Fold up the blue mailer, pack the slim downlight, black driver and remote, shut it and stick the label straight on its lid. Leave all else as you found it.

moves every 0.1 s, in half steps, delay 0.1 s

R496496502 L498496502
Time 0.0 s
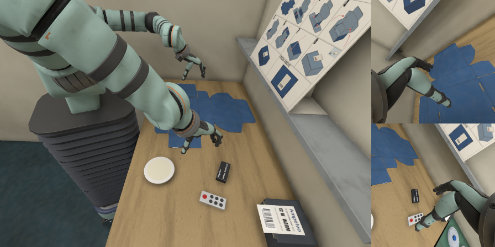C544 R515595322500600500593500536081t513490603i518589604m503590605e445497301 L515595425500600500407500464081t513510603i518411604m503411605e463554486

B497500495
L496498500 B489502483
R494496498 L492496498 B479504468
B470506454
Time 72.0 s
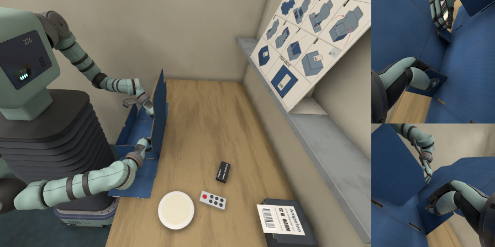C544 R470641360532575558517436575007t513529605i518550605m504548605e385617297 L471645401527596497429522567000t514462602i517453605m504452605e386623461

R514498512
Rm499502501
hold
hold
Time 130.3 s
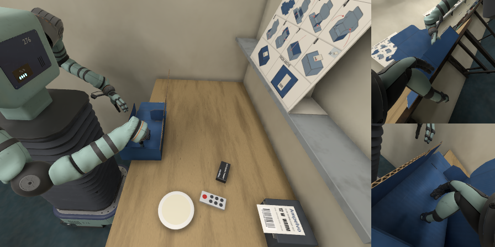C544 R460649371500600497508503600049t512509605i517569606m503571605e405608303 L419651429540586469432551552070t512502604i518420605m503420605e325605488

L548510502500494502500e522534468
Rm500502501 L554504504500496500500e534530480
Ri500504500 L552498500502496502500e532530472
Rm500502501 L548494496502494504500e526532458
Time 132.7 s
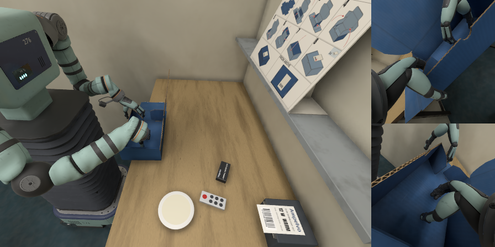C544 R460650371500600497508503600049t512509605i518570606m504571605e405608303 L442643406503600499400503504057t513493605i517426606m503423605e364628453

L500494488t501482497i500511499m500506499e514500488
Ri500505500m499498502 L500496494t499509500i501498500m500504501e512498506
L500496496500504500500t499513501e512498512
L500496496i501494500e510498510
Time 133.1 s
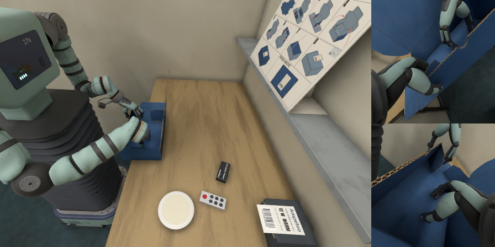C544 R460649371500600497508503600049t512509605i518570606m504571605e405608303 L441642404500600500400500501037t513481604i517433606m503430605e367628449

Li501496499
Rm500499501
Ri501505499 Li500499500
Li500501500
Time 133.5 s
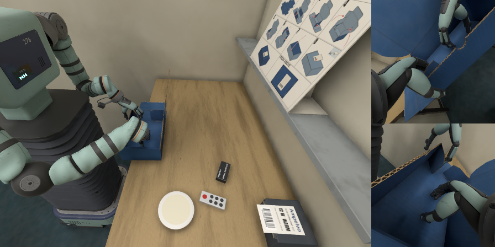C544 R460649371500600497508503600049t512509605i518570606m503570605e405608303 L441642403500600500400500502049t512491605i518428605m503431606e368628451

hold
Rm499498502 Li500502500
L502498502
Li500503501
Ri500502501
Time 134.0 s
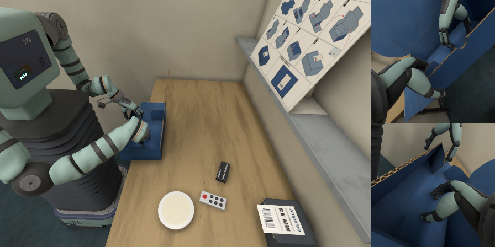C544 R460650371500600497508503600050t512509605i518572605m503570605e405608304 L442642404500600500400500502049t513491605i518429605m503431606e368628451

hold
Ri500501501m500499502 Li500503500
Ri499500500
Lt500497500i500499500m500503500
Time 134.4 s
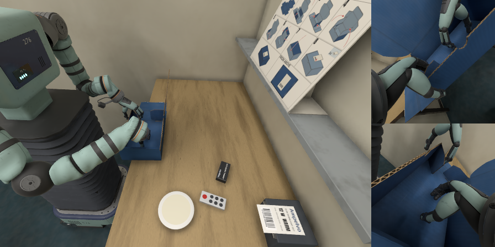C544 R460650371500600497508503600050t512509605i518572606m503570605e405608304 L442642404500600500400500502048t513491605i518430606m503431606e368628451

Ri499499500 L500498498t500495500i500502500m500502500e506500506
Rm500500502 L500498494500502500500t501489499i500506499m500504499e512498510
Ri499499500 L500496494t501481496i499513498m500506498e514498512
Ri499498500 L500496494500502500500e514498512
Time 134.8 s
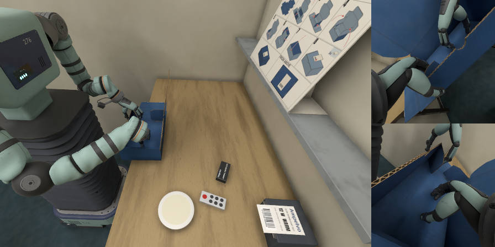C544 R460650371500600497508503600049t512509605i518572605m503569605e405608304 L441642403500600500400500503038t513484604i518433605m504434605e370627452

L500496494t501485496i500511498m500505499e512498510
L500496496500504502500t501495499i500504499m500501500e512496512
Ri499497501 L500496496i500501500e514496514
Rm500501502 L500496496500504500500t502494498i500501500m500501500e514496514
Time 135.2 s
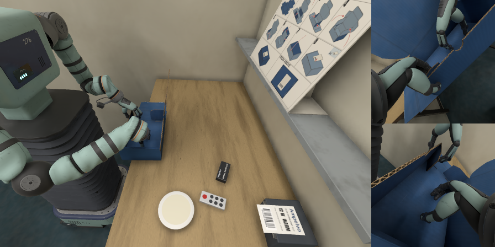C544 R460650371500600497508503600049t512509605i518572605m503569605e405608304 L441641402500600500400500505020t513473602i517443604m504439604e373627454

Ri499497500 L500496496500506500500t502491498i500503500
Ri499497500 L500498498500506500500t501491497i500505499
Ri499496500m500502501 L500498498500506500500t501491497i500505499m500502500
Ri499496500 L500496496500508500500t502482493i500514496m500511498
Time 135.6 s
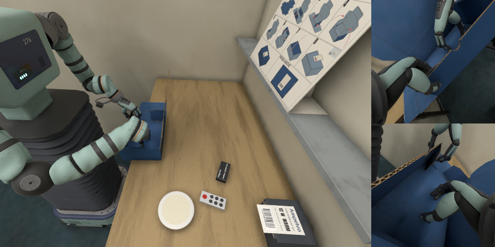C544 R460650371500600497508503600049t512509605i518571606m503569605e405608304 L440641402500600500400500509016t513470602i517445604m504440604e374626457

L500496496500508500500m500511498
Ri499495500 L502496498498506500500t502483493m500510498
Rm501503502 L502496496498506500500t503483493i500510497m500506499
L500496496500506500500t503482492i500511497m500504500
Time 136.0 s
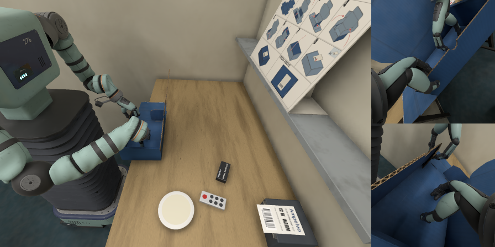C544 R460650371500600497508503600049t512509605i518571605m503569605e405608304 L440641402500600500401500514004t513467601i517449603m504451602e375626459

Lt503481492i499512496m500504500
Ri499494499m501504501 L502498496t503481491i499515495m500505499
Lt503480491m500506498
hold
Rm501504502 Lt502482492i500513495m501505498
Ri499494500 Lt501488495i500509497m501503499
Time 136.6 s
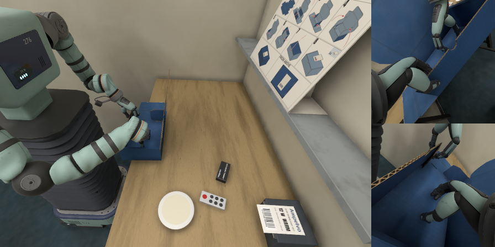C544 R460650371500600497508503600049t512509605i518571605m504569605e405608304 L440641402501600500401501516003t513467602i518450604m504453603e375626460

Rm501505502 L502498496t500497499i500502500m500501500
L502498496500496500500t500500499i499500500m499500500
Ri500494501 Li499499500m499499500
L502498498500496502500t500498499i500500499m500500499
L502498498500494502500t501499500i500499500m500499500
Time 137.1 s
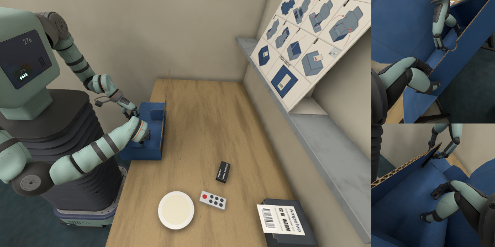C544 R460650371500600497508503600049t512509605i518571605m504569605e405608304 L440641401500600500401500514007t513469603i517448605m503452603e375626459

Ri499493500m500505502 L502496500t501502500i500496500m500496500
L502494500500496500500
Ri499492500m500505502 L504488500500496500500t501503500i500495500m500496500e506500494
R498518494 L504474500500496500500t500508501i501493500m500494501e516498496
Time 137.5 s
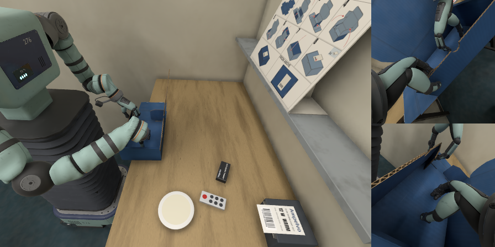C544 R460650371500600497508503600049t512509605i518571605m504569605e405608304 L440640401500600500400500510013t514471603i517444605m503449603e374626457

L502458500500496500500t499508501i501493500m500494501e524496494
Rm500506502 L502450502t499510501i501490500m500491501e526496492
L502452510500502496500t499506501m501494501e522494506
Ri500492500 L498468528498512492500t500507501i500494500m501492501e510490550
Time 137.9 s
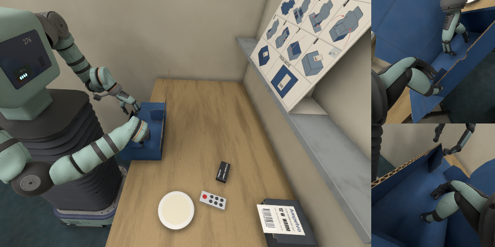C544 R460650371500600497508503600049t512509605i517570605m504569605e405608304 L441631402501600499400501508031t513481604i518434605m503440604e379625456

L494486544496520488500i500499500e496480594
Rm500506502 L490496554494526484500t500506500i500499500m500494500
L490500558492528484500t500504500i500501500m500497500
Rm500507502 L490500558492530484500t500506500i500498500m500495500
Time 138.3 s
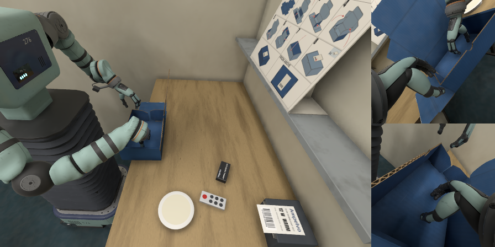C544 R460650371500600497508503600048t512509605i518570605m504569605e405608304 L440628412511599495404512524043t513487605i518431605m504433605e379620474

Ri500492500 L490500558492530484500t500504500i500499500m500497500
L490502558492530484500t500505500i500496500m500495500
Rm499508502 L490502558494530482500t500503500m500497500
L490502560494530482500t500505500i500495500m500495500
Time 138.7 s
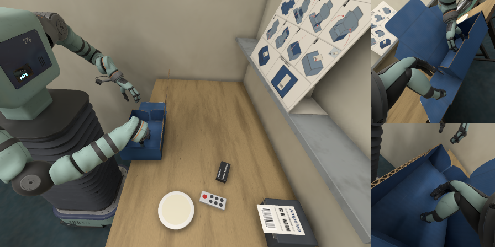C544 R460650371500600497508503600048t512509605i518570605m504569605e405608304 L437628425521597486414525544051t513492605i518429605m504429605e369605500

L492504562492530484500t500503500i500497500m500497500
Rm499509502 L496510566488526484500t500505500i500495500m500495500
L498518572486522484500i500497500m500497500
L502526580486520482500t500506500i500495500m500494500
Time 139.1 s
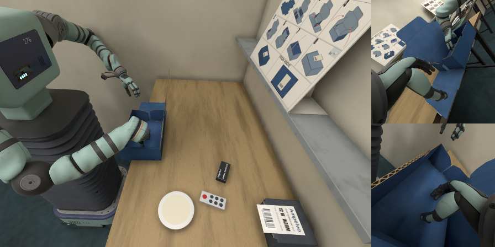C544 R460650371500600497509503600048t512509605i517570605m503569605e405608304 L436630439530592474430539559061t513497605i518424605m504424605e360582516

L506532586484518482500t500503500i500497500m500497500
L508534588482518484500t500506500i500494500m500494500
R502498498500500500500i500491500m500510502 L502498496500500500500t500503500i500497500m500497500
L500500502t500506499i499496500m500494500
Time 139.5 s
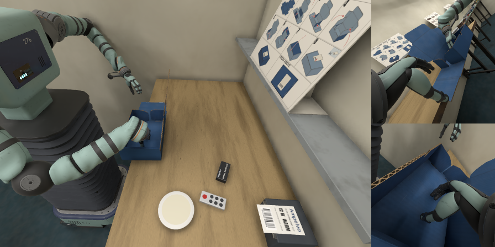C544 R460649371500600497508502600048t512509605i517568606m503569605e405608304 L436634450534587465439549562073t512503605i518418605m504418605e360570520

Ri501500500 Li499497500
Ri500506500m499504500 Li500497500
Ri500507500m499502500
hold
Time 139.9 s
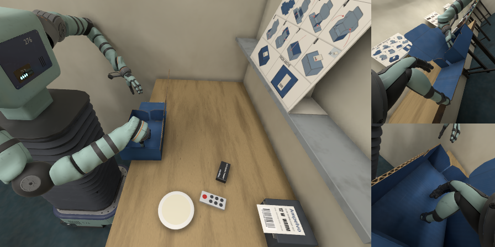C544 R461649371500600498509502600049t512509605i518566606m504575606e405608303 L437634450534587465439549562081t512507604i518414605m504414605e360570520

Rm499500500 L504498500500498500500
Ri500501500m499500500 L518500508504492498500
Rm499499500 L540504522510484494500
Rm500498500 L556508536516478494500e490550484
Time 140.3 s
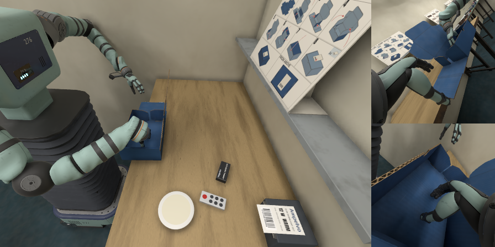C544 R461649371500600498508502600051t512509605i518569606m503574606e405608303 L440635452537588469436548560081t512507604i518414605m504414605e360571519

Rm500497499 L564514550520472498500e484568476
Rm500497499 L558520558520470506500e478586464
Rm500496499 L540526562516474516500e472596450
L514532556508484524500e470602436
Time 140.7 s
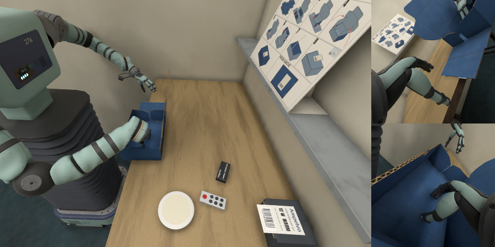C544 R461650371500600498508502600050t512509605i518570606m503572605e405608303 L453639464539591489424539552081t513507604i518414605m504414605e357585514

Rm500498500 L486534538498500526500e470602424
L466530518486516520500e472596414
L454518502474526508500e474584408
L446506490468532494500e478570408
